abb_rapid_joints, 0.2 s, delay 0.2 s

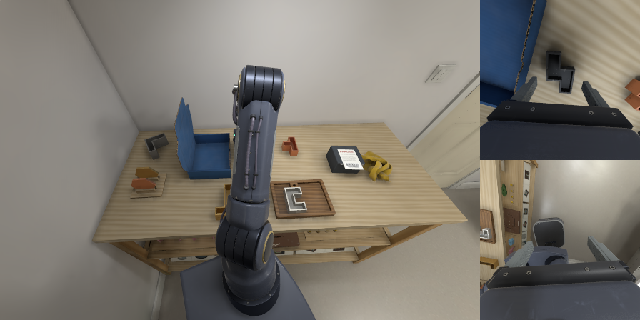R joints -9 9 14 78 -21 101 21, 398 -199 1263, 0 0 -100, 0 -100 0, 110. L joints 44 27 -29 88 8 49 18, 247 628 926, 0 0 -100, 100 0 0, 91. Torso joints 560. Base. Head 69 50. Camera 0 74 1569, 23 60 -77, 93 -36 0
T_ROB_R: MoveAbsJ [-9.0,8.7,14.4,78.2,-20.8,101.0,20.8], vmax, fine, tool0;
T_ROB_R: g_MoveTo 110.0;
T_ROB_L: MoveAbsJ [43.6,27.3,-29.4,88.3,7.9,48.8,17.9], vmax, fine, tool0;
T_ROB_L: g_MoveTo 90.7;
Set_torso [559.8];
Set_base [0.0,0.0,0.0];
Set_head [68.9,49.9];

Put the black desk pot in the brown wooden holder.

T_ROB_R: MoveAbsJ [-9.0,8.7,14.4,78.1,-20.9,101.0,20.8], vmax, fine, tool0;
T_ROB_L: MoveAbsJ [44.3,28.1,-29.3,87.2,8.3,49.1,17.7], vmax, fine, tool0;
Set_base [0.1,0.0,0.0];
